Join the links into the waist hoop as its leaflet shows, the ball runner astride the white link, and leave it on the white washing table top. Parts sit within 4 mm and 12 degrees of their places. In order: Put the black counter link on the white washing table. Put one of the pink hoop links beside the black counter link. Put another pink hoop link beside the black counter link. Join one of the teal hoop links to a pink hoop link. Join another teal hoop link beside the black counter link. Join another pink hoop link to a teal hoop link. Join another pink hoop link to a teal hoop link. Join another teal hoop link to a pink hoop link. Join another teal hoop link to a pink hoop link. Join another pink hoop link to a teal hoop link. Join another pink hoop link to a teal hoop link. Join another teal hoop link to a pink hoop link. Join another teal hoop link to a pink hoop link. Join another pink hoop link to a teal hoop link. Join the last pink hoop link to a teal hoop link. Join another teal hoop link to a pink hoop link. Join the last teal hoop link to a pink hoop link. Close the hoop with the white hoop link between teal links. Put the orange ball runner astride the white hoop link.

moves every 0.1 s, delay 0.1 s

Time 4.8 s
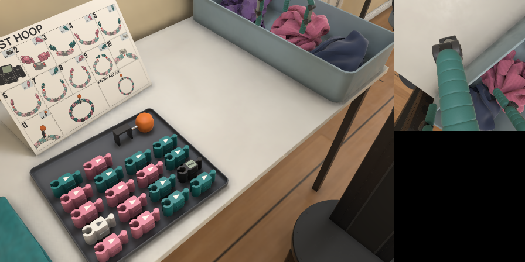C547 R563633490500600500431500573128e592519457

hold
B502500497
B506500488
B513500475
B519500462
B525501452
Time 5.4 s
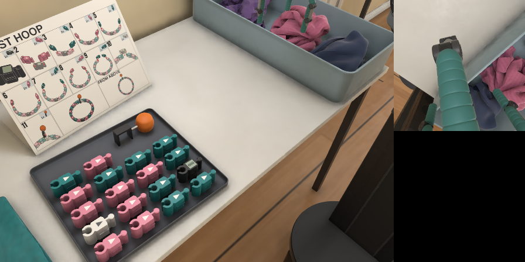C547 R566633492500600500437500577128e592519458

B530503443
B535504434
B538506428
B540508424
B541511422
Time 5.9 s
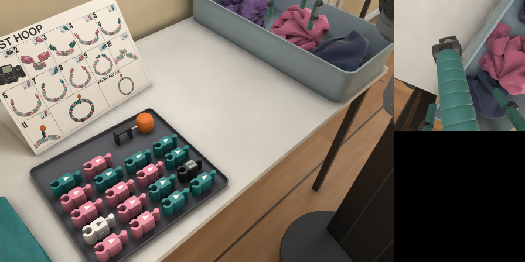C547 R577633498500600500460500592128e593519458

B540514422
B537515425
B534516429
B530516435
B525515443
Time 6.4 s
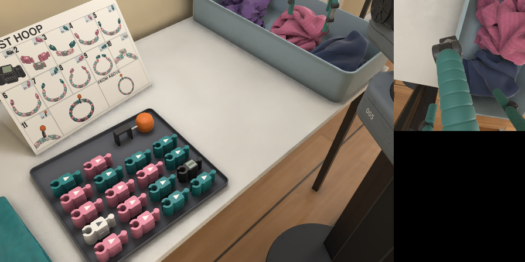C547 R592633496500600500484500599128e597519454

B520513453
B511508464
B503503476
B499500488
hold
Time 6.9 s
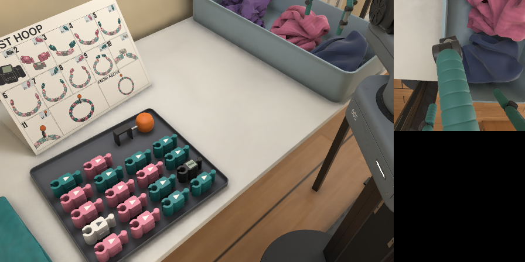C547 R602633495500600500496500600128e602519451

hold
hold
hold
hold
hold
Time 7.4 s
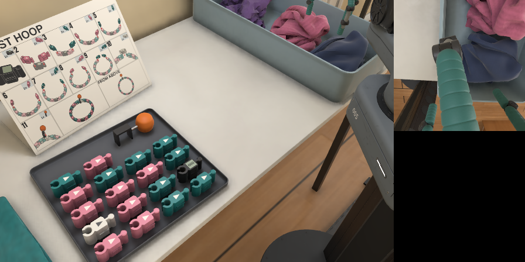C547 R602633495500600500495500600128e602519452

hold
hold
hold
R500499500e500502497
R500499500e500505495
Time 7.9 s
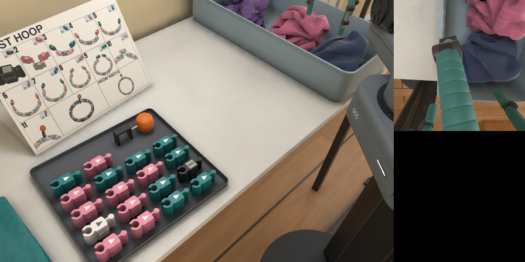C547 R601633495500600500496500600128e602519451

Re500507493
Re500509493
Re500511491
Re500513491
Re500514490
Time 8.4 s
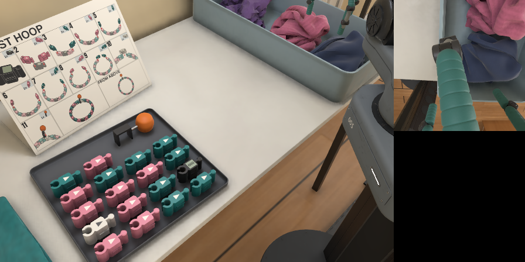C547 R601633495500600500495500600128e602525447

Re500515491
Re500516491
Re501517492
Re501517492
Re500516493
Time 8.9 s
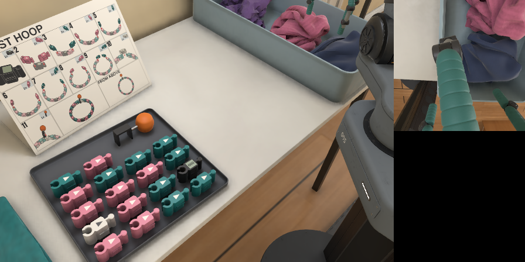C547 R601633495500600500495500600128e602533442

Re500514495
R500501500e500512496
Re501510498
hold
hold
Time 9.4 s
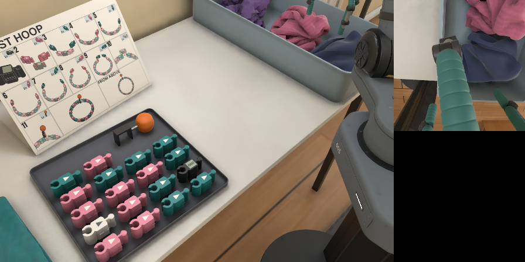C547 R601633495500600500495500600128e602539439

hold
hold
hold
R494501494500499500460
R485502486500497500460
R474502476500494500460
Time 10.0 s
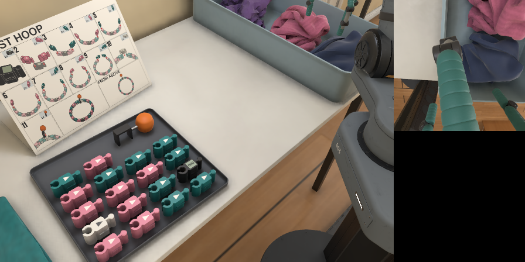C547 R599633492499600500493500600121e601538437

R466503468500492500460
R460504462500491500460
R456505459500490500460
R455508457499490500460
R455510457499490500462
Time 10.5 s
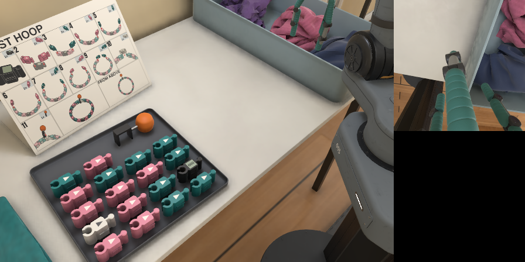C547 R578636471500600501477499597077e592534421

R455512457499490500500
R455514457499489500500
R455514457499489500500
R455514457499490500500
R455514457499490501500
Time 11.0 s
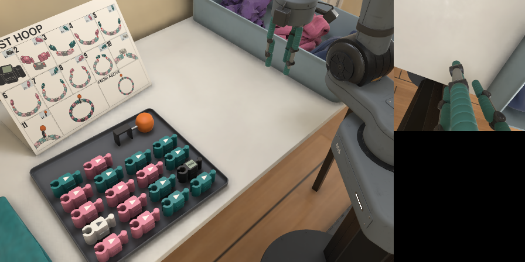C547 R552644445501600500457500590048e581533410

R455514457500490501500
R455514457500490501500
R455514457499489501500
R455513457499489501500
R455514457499490501500
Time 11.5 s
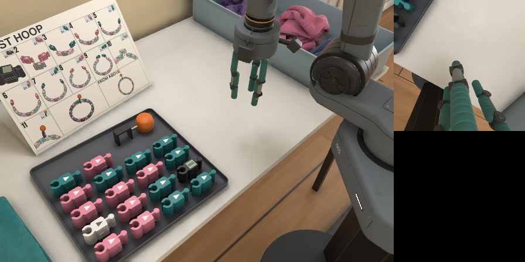C547 R531651424501600501441500581048e565534403

R454516457499490501500
R454519458500490501500
R454523458500489501500
R455525458499490501500
R461522464499491501500
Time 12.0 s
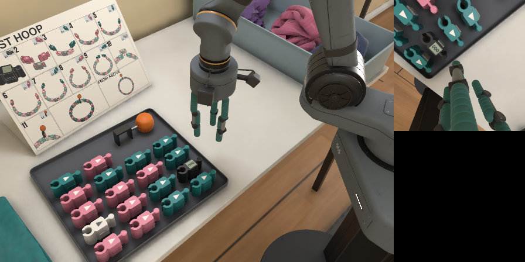C547 R505663398502600500426501567048e539539394

R469519472500493502500
R479516482500495502500
R488514490
R494510497499499501500
R498506500
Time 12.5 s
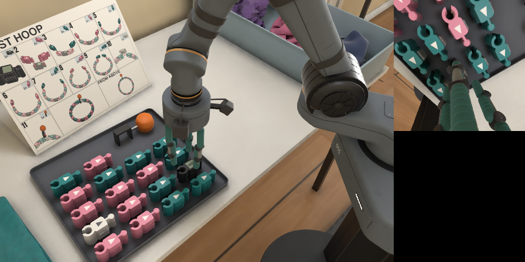C547 R498670391501600501422500563048e526545388

R500503501
hold
hold
hold
R500507501
R500515501499500500500
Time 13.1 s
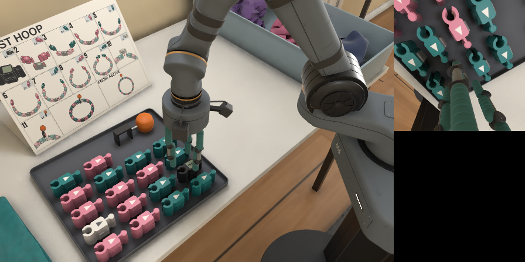C547 R498671391500600500422500563048e525546389

R500517501
R500515500
R500514499
R500513500
R499508500
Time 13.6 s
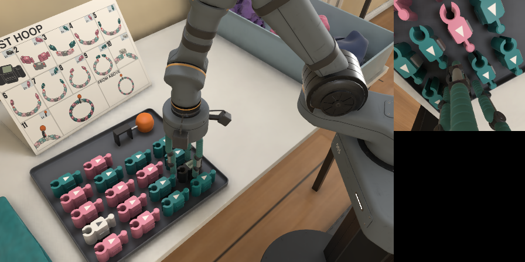C547 R498681391500600499422501563048e519552390

R500503500500500500482
hold
hold
hold
hold
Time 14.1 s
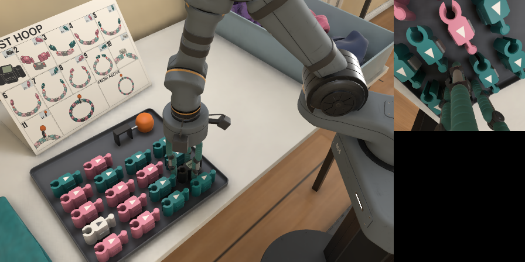C547 R498681391500600499422501563043e518552390

hold
R500499500
R500492501
R500484501
R500474500
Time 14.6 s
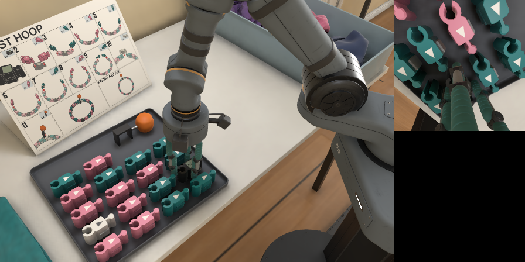C547 R497679391500600499422501563042e521550390

R501469501
R506470505
R514475511
R524479519
R533482525
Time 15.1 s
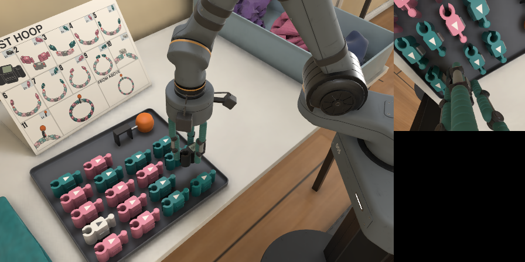C547 R501664394500600499422500563042e536540392

R539489530500499500500
R541496532
R535500527
R527501521e519499514
R523501518501499499500e520501518
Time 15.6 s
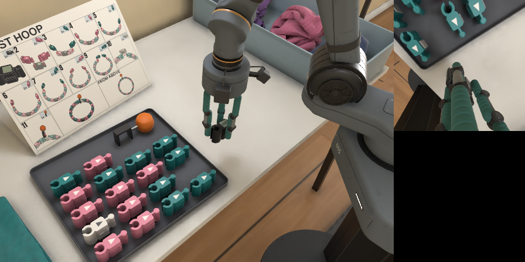C547 R521661410499600499421500562042e551536402

R524501519e524502523
R532502525e531501528
R541504531e536502531
R544510534499499500500e533505532
R543516533e525508531
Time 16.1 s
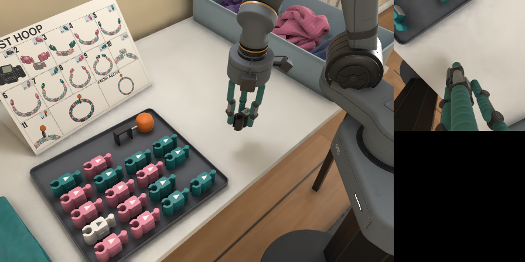C547 R537662423499600500421500561042e567538416

R537520528e515512528
R529522522e507513524
R518526514e497518520
R510528508e490520516
R504523504e491517510
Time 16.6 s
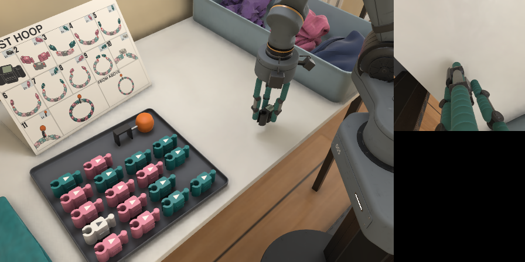C547 R553675435500600499420500560042e568546429

R502515501e495511505
R501507500
hold
R499500500500499500500
hold
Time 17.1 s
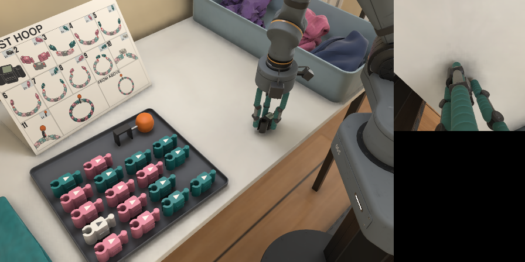C547 R553681436500600500420500560042e566550431

hold
R500499499501500500500
R500500499501499500500e501499497
R500501500e504501498
R500503500e504504499
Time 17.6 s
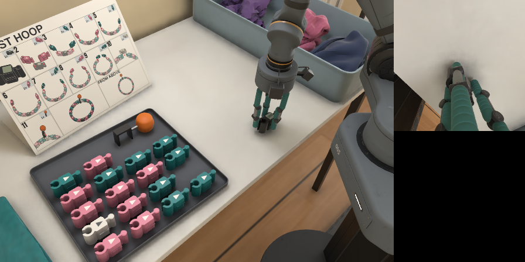C547 R553681436500600501419499559042e567550430

R500504500e499505501
R500504500
R500503500
R500502500
R500500500
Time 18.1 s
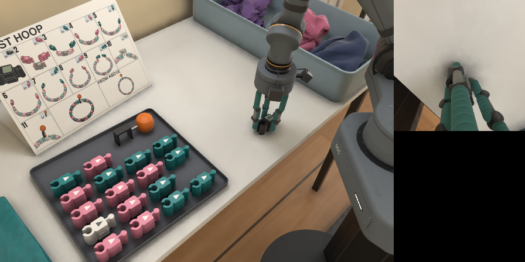C547 R553682436500600500419499559042e566551430

hold
hold
hold
hold
hold
R500500500500500500510
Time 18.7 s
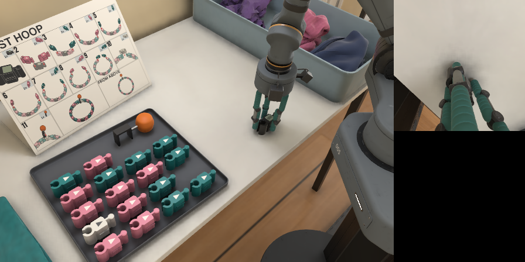C547 R553682436500600501419500559042e566551430

R500500500500500500508
hold
hold
R500499500
R500495500
R500490500
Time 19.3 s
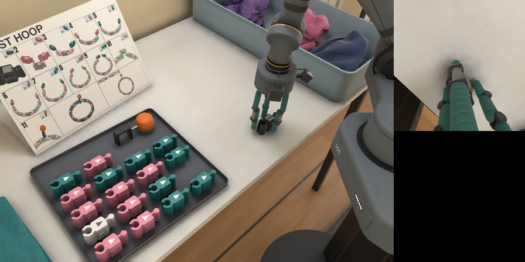C547 R553682436500600501419500559050e567550430

R500483500
R499478499
R494476493
R486476486
R473478474
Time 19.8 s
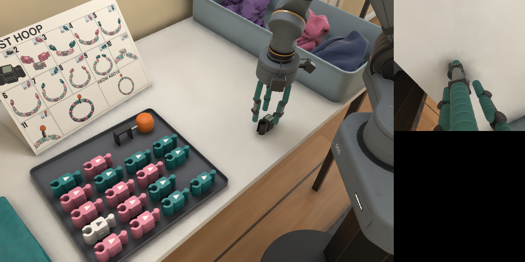C547 R552671434499600501419499559050e574543424

R463481465500501500500
R456485457
R453490453
R452495452
R453499452499501500500
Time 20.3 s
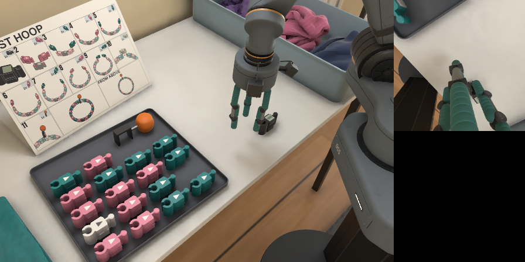C547 R531663413500600501420499560050e562541410

R453500452
R452500453499501500500
R452500453
R452501453499501501500e466515473
R452501452e468516472
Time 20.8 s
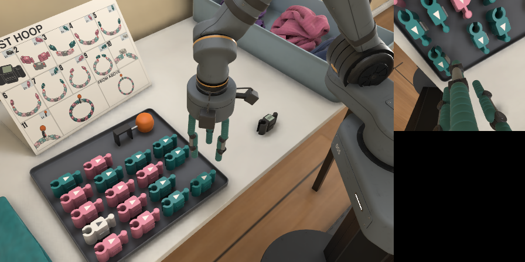C547 R506663387501600501421501561050e543547395

R453501452e466519470
R452507453500501501500
R453513454
R459514460
R468512469
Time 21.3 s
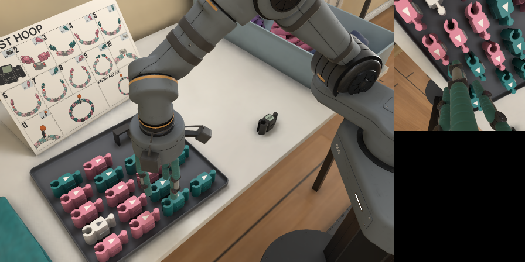C547 R481667361502600501422501562050e523559377

R479511480
R488511489
R494509496
R498506500
R499503501
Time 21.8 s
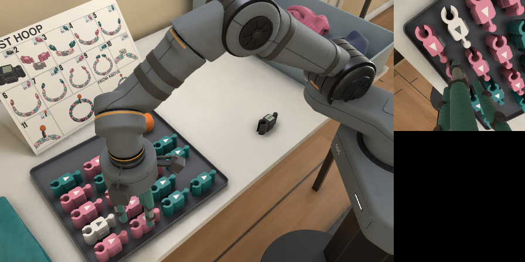C547 R473672352501600500422500562050e517565372

hold
hold
hold
R501501499499501500500
R502504499
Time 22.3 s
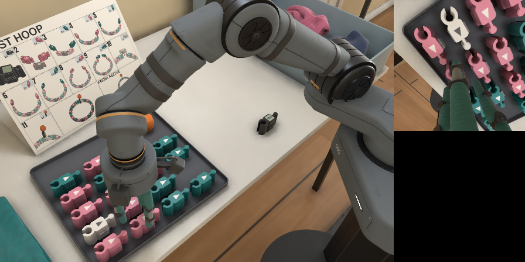C547 R473673352500600500422500563050e517565372

R501510499
R501515499
R500517500
R500515500
R500509500
